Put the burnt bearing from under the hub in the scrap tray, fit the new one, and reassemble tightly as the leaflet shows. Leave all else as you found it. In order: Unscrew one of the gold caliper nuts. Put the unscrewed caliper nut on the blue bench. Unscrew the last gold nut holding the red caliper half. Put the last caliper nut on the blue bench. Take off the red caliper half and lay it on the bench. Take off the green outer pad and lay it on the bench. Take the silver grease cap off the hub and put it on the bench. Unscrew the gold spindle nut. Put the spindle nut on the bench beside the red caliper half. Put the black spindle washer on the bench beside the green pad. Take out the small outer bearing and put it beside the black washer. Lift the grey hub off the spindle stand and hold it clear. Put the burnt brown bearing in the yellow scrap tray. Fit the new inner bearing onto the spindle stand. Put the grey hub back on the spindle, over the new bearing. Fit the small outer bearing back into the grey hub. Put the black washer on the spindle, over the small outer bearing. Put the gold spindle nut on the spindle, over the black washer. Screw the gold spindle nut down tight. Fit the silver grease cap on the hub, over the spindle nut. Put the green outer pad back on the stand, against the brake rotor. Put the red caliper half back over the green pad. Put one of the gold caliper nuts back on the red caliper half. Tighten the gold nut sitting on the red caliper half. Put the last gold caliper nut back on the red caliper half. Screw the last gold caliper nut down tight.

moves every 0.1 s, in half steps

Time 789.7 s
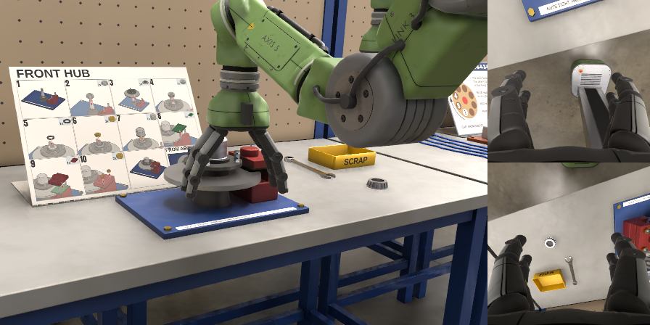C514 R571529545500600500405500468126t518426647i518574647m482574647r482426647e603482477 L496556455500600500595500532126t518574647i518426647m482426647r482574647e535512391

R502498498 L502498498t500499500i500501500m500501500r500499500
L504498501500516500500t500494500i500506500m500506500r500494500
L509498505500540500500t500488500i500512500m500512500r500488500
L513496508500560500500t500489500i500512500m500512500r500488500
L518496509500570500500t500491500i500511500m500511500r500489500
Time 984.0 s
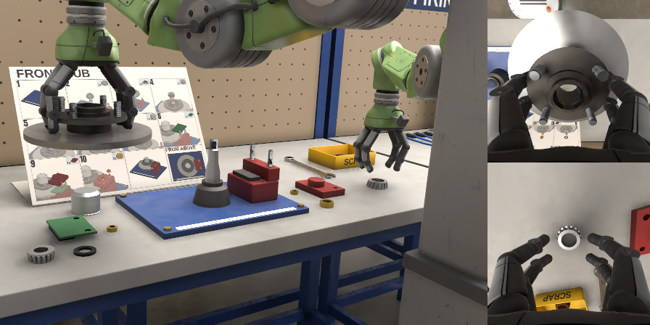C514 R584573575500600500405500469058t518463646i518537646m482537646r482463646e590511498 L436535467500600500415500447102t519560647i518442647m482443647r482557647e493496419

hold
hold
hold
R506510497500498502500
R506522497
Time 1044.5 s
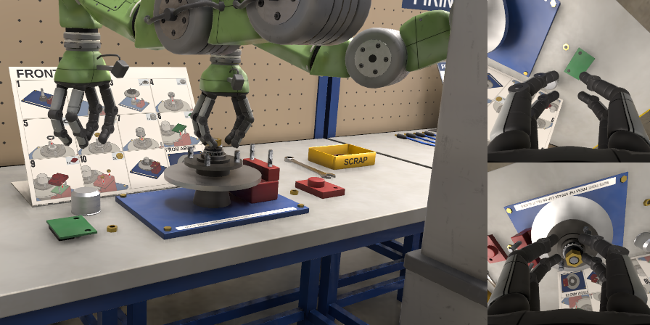C514 R488550517499600500407499463029t518478647i518523647m482530648r482478647e555505480 L430545484501600500455501410031t518523647i518477647m482476647r482524647e484493430

R504500538m500492498r500499500
R496500537m500488498
R489498530m500488497r500499500
R482496527
R477498520i500492499m500499500
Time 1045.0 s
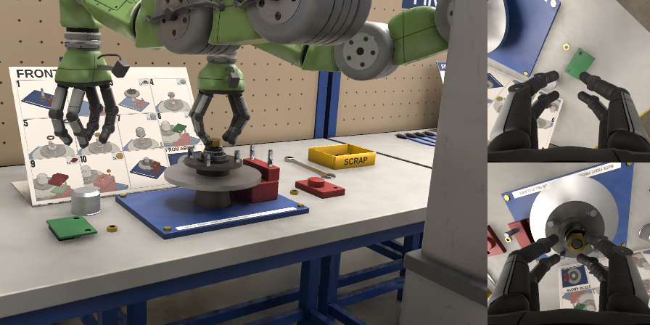C514 R486550524500600499407500463037t518478647i518530648m482520645r482477647e550502485 L430545484500600501455501411031t518523647i518477647m482476647r482524647e484493430

R475500510i500490498m500503501
R479500495i500491498
R483498482i500493498
R492498473i500499500
R496498464i500502500
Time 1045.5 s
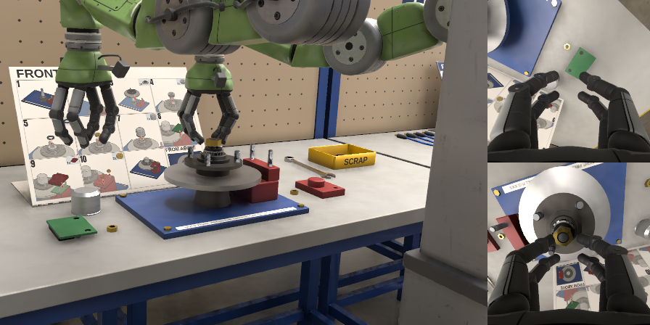C514 R480550524500600500407500464031t518472648i518520646m482523646r482477647e547501485 L430545485501600500455500411031t518523647i518477647m482476647r482524647e484493430

R504498459i500503501
R508498460t501508498
R515498467t500508498
R522500472t500504499i500501500
R527500480t500499500r500508498
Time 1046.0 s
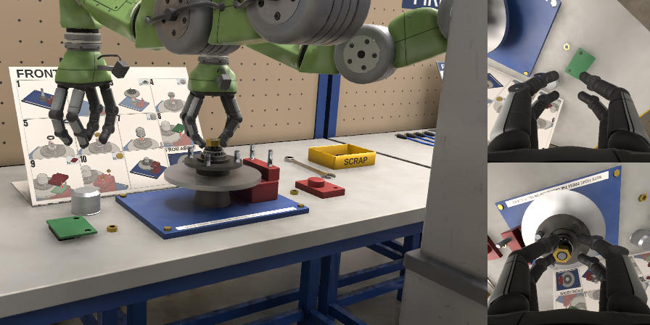C514 R483550516500600500407500463027t518479646i518522647m482523646r482470648e551504481 L430545484501600500455501411031t518523647i518477647m482476647r482524647e484493430

R529498489r500509498e521500493 Le498502502
R529498502r500509498
R523498515r500504499
R516502526r500500501
R510502535r500498501
